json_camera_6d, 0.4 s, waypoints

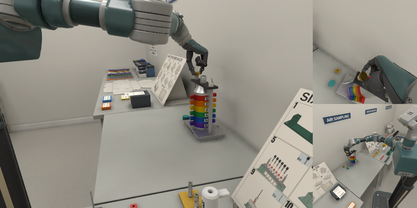R 171 -138 866, 5 95 31, 98 -11 17, 10, tips 5 30 123, 20 65 125, 7 45 71, -10 40 63, -22 40 57. Base. Camera 388, -5 -95 -31
{"arm": {"position": [0.171, -0.138, 0.866], "rotation": [-0.191, -0.294, 0.936, 0.980, -0.108, 0.166], "gripper": 0.010, "thumb": [0.005, 0.030, 0.123], "index": [0.020, 0.065, 0.125], "middle": [0.007, 0.045, 0.071], "ring": [-0.010, 0.040, 0.063], "little": [-0.022, 0.040, 0.057]}, "base": [0.000, 0.000, 0.000]}

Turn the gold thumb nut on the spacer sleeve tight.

{"arm": {"position": [0.171, -0.138, 0.865], "rotation": [-0.186, -0.294, 0.938, 0.981, -0.105, 0.161], "gripper": 0.020, "thumb": [0.014, 0.022, 0.124], "index": [0.016, 0.071, 0.125], "middle": [0.007, 0.045, 0.070], "ring": [-0.010, 0.040, 0.063], "little": [-0.021, 0.040, 0.057]}, "base": [0.000, 0.000, -0.001]}
